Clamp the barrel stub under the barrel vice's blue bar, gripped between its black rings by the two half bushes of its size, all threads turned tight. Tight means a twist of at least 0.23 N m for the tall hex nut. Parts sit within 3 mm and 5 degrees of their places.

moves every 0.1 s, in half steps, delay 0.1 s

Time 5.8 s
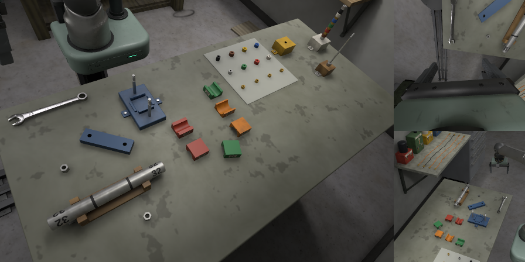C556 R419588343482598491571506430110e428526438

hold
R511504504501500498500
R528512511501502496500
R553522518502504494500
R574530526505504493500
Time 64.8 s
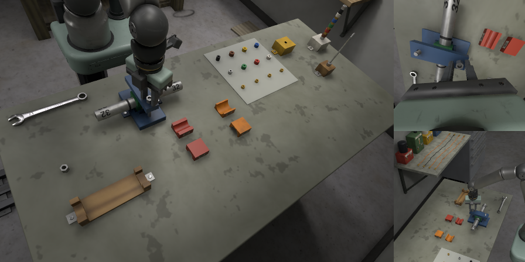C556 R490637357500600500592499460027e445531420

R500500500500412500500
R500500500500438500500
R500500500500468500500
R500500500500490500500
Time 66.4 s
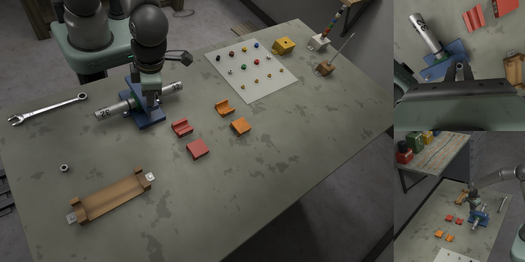C556 R491637357501600499498499400017e447531421

R500500500502616501500
R499500502503614499500
R499500502501614498500
R499500502500614500500
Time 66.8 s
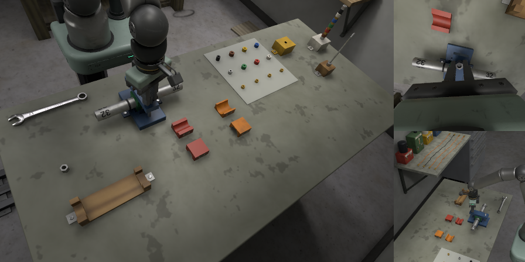C556 R491637357501600499421500438017e448531423

R499500502502614501500e515502510
R499500502501614498500
R499500502500614500500
R499500502503614499500
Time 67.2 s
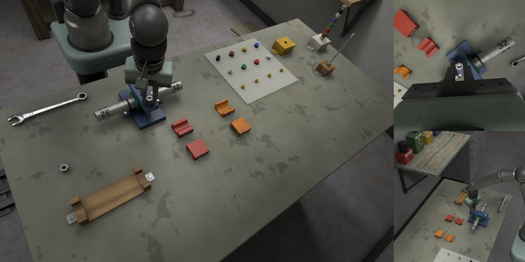C556 R491637357500600499402501522017e451532424

R499500502501614498500
R500500500500614500500
R500500500502614501500
R500500500501614498500
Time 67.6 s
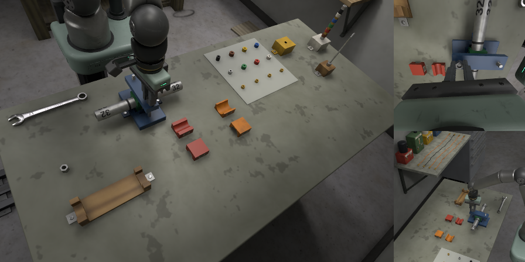C556 R490637357500600500454500589017e454532426

R500500500501616498500
R500500500500610500500
R500500500500588500500
R500500500500562500500
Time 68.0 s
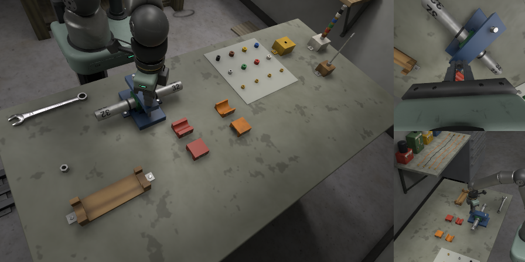C556 R490637357500600499532500595017e456532427

R500500500500532500500
R500500500500510500500
hold
hold
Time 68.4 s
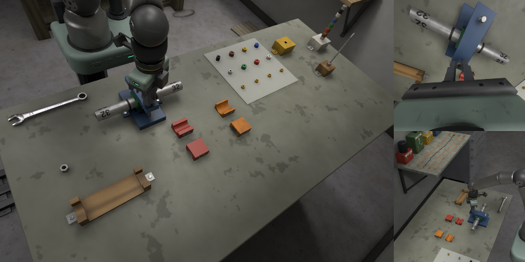C556 R490637357500600500546500589017e457533428

R500500500500476500510
R500500500500450500500
R500500500500422500500
R500500500500398500500
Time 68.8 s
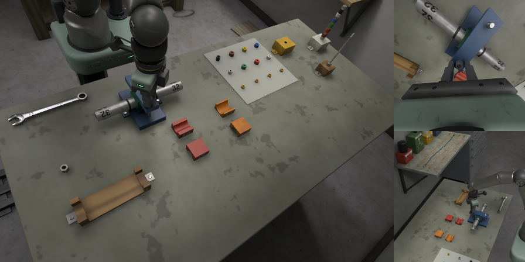C556 R491637357500600500511500599027e455532427

R500500500500388500500
R500500500500386500500
R500500500500386500500
R500500500498386499500
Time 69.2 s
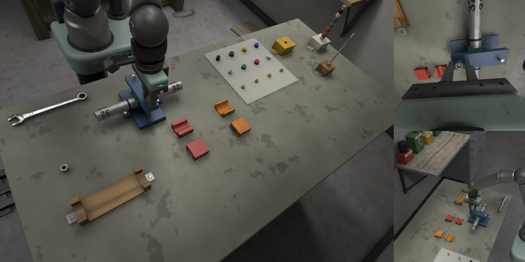C556 R491637357500600500431500572027e452532425

R500500500498386499500
R500500500499388502500
R500500500499388502500
R500500500500386500500
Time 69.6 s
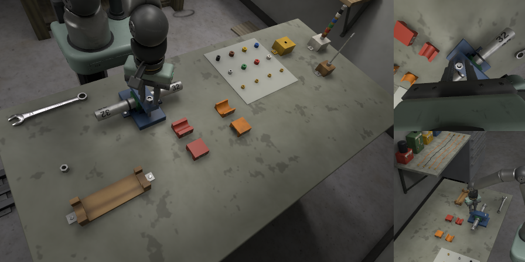C556 R491637357501600499400500493027e450531423

R498500499500386500500
R500500500499386502500
R500500500499386502500
R500500500500388500500
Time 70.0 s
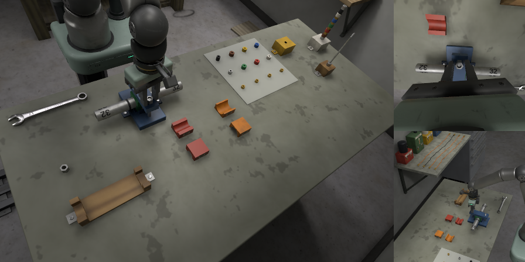C556 R491637357500600499442500419027e448531422

R500500500500388500500e499500497
R500500500500386500500
R502500501500386500500
R498500499499388502500
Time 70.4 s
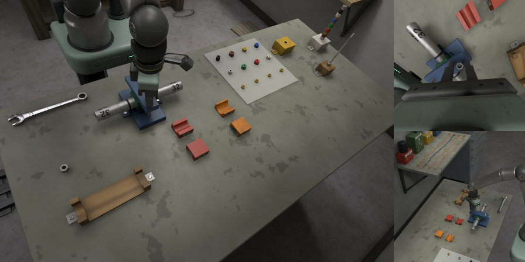C556 R491637357501600500525500403027e447531421

R500500500497386501500
R500500500498386499500
R500500500500388500500
R500500500500390500500
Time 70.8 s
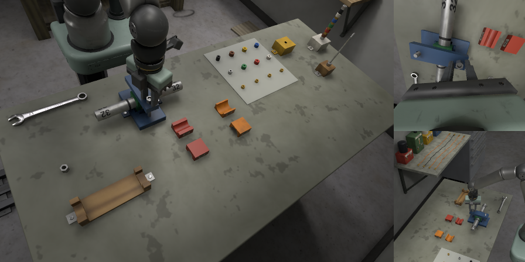C556 R490637357500600500590500457027e445531420

R500500500500412500500
R499500502500440500500
R500500500500468500500
R500500500500490500500
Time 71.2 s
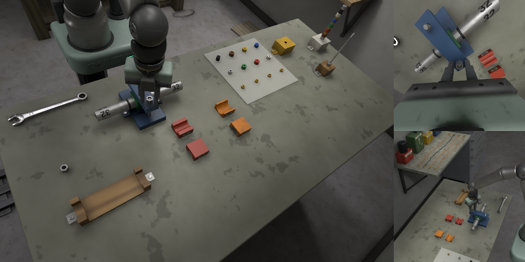C556 R490637357500600500600500505027e444531419

hold
hold
R500500500500524500488
R500500500500550500500
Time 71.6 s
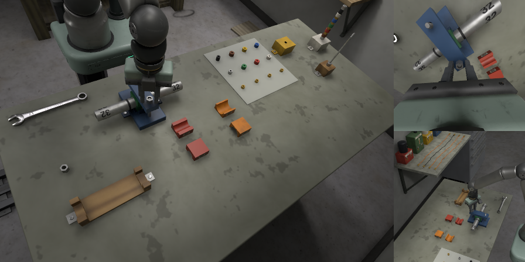C556 R490637357500600500600500498018e444531419

R500500500500578500500
R500500500500602500500
R500500500500612500500
R500500500500614500500
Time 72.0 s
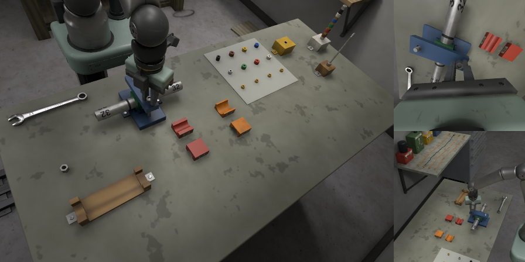C556 R491637357500600500574499433017e445531420

R498500499501614498500
R498500499501614498500
R498500499502614501500
R497500501502614501500
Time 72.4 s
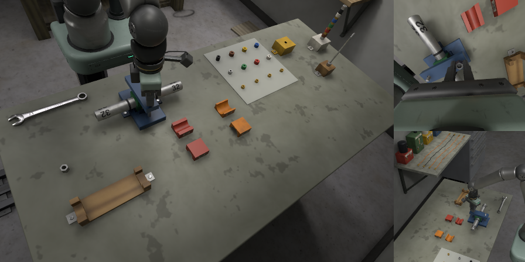C556 R491637357501600500495500400017e447531421

R499500502500614500500
R499500502500612500500
R499500502501614498500
R499500502503614499500
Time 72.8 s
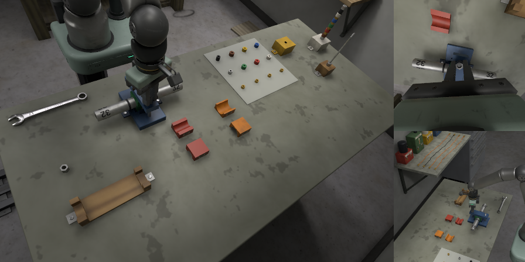C556 R491637357501600499420500440017e448531423

R499500502503614499500e516502508
R499500502500614500500
R499500502500614500500
R499500502503614499500
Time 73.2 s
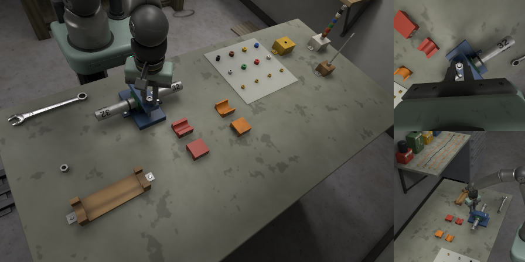C556 R491637357500600499403501523017e451532424

R499500502503614499500
R499500502500614500500
R499500502500612500500
R500500500501612498500
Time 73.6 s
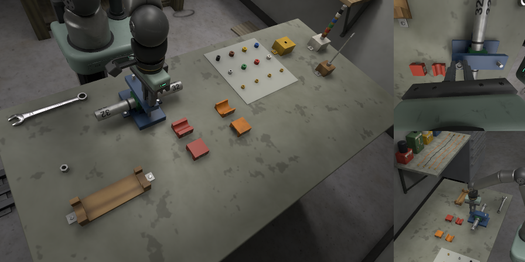C556 R490637357500600499455501589017e454532426

R500500500501614498500
R500500500500610500500
R500500500500588500500
R500500500500562500500
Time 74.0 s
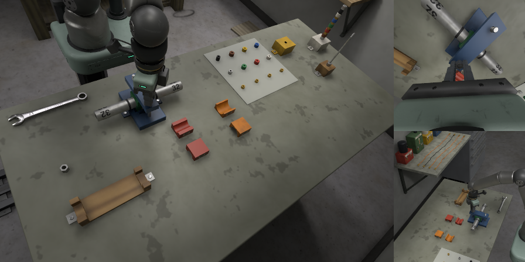C556 R490637357500600499532501595017e456532427

R500500500500532500500
hold
hold
R500500500500476500510
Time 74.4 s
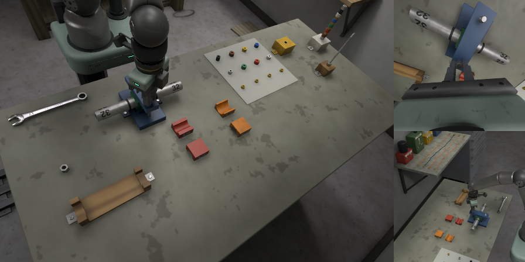C556 R490637357500600499545501589017e457533428

R500500500500450500500
R500500500500422500500
R500500500500398500500
R500500500500388500500
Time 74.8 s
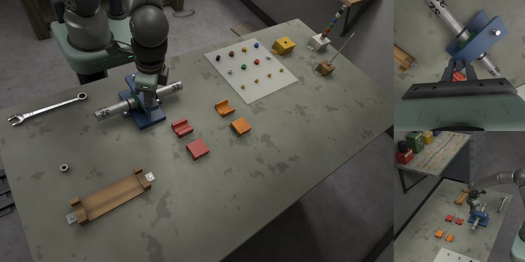C556 R490637357500600499490501600027e455532426

R500500500500386500500
R500500500500386500500
R500500500500386500500
R500500500500388500500
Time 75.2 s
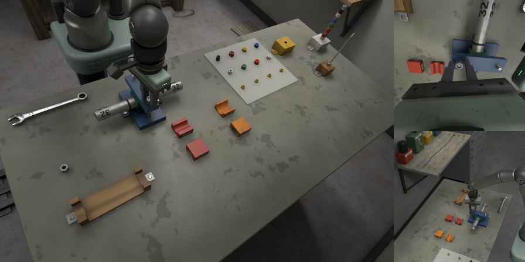C556 R490638357501600500417501556027e452532424

R500500500498388499500
R500500500498386499500
R500500500499386502500
R500500500499386502500
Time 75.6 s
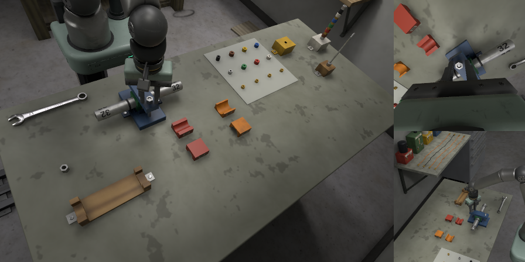C556 R491638357501600499404501472027e449531423

R500500500500386500500
R500500500500388500500
R500500500499388502500
R500500500499386502500
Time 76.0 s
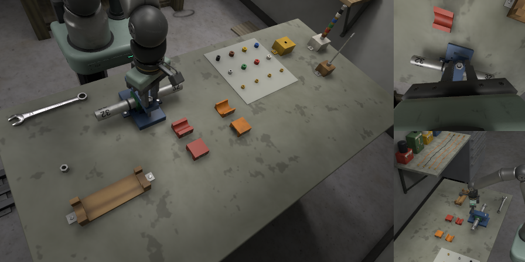C556 R491638357501600500460500408027e447531421

R500500500500386500500
R500500500500386500500e496500499
R499500502500388500500
R500500500500388500500
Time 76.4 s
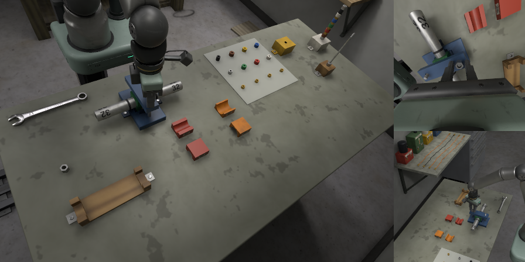C556 R491637357500600500545500411027e446531420

R499500497498386499500
R500500500498386499500
R499500502499390502500
R500500500499412502500
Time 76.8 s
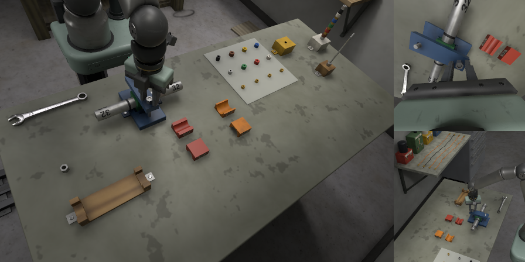C556 R490637357500600500597500476027e444531419

R500500500500438500500
R500500500500468500500
hold
hold
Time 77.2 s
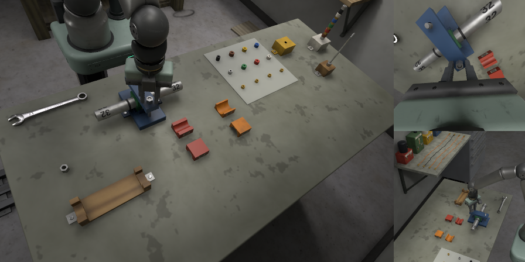C556 R491637357500600500600500505027e444532419

hold
R500500500500522500488
R500500500501550498500
R500500500501580498500
R500500500500602500500
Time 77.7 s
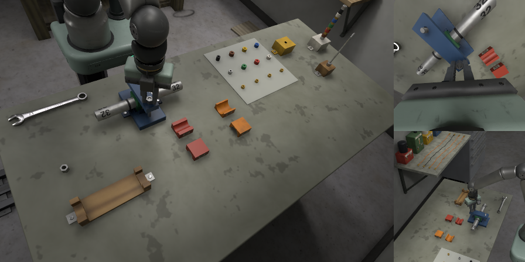C556 R491638357501600500598499478017e444531419

R500500500500610500500
R500500500500614500500
R498500499500614500500
R498500499501614498500
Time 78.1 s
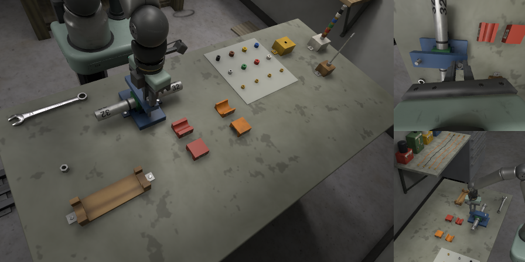C556 R491638357500600499548499412017e446531420

R498500499501614498500
R499500502502614501500
R499500502502614501500
R499500502500614500500
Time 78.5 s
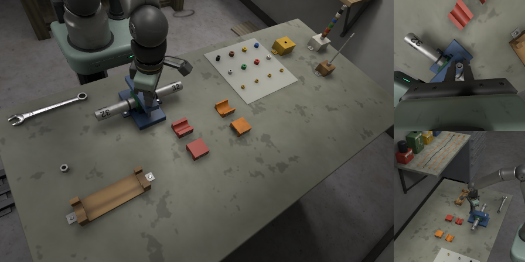C556 R491638357501600500463500407017e448531422

R499500502500614500500
R499500502503612499500e513500509
R499500502501612498500
R499500502500614500500
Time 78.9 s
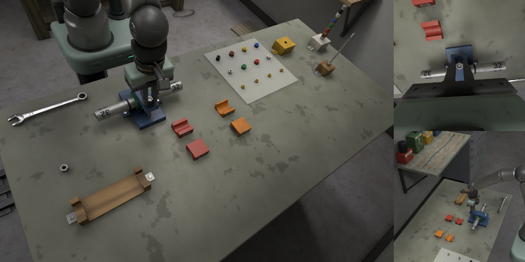C556 R491638357501600499405500469017e450531423

R499500502503614499500
R499500502503614499500
R499500502500614500500
R499500502500612500500
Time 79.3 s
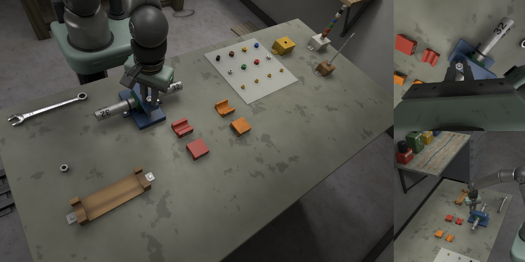C556 R490638357500600499415501553017e453532425

R499500502501612498500
R500500500501614498500
R500500500501614498500
R500500500500610500500
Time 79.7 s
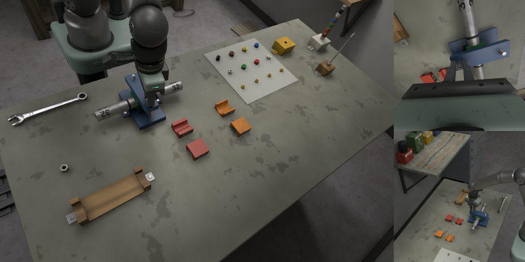C556 R490638357500600499487501599017e455532426

R500500500500588500500
R500500500500560500500
R500500500500532500500
hold
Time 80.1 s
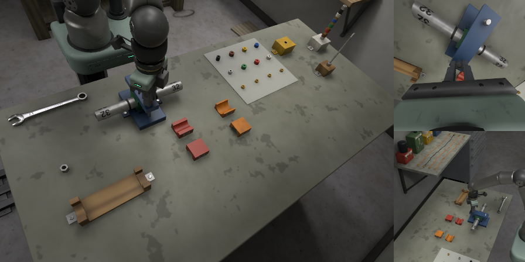C556 R490638357500600499544501590017e457533427

hold
hold
R500500500500478500510
R500500500500452500500
